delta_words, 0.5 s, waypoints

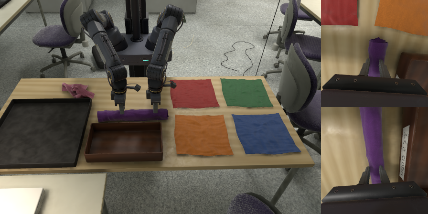R -185 869 940, 0 100 0, 4 0 -100, 26. L -16 869 950, 0 100 0, 4 0 -100, 26. Base. Camera 927, 1 67 74, 100 -1 0

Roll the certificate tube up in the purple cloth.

R down 5 near 26 tipaway 0 close 1 L down 4 near 27 tipaway 0 close 1 B500500500
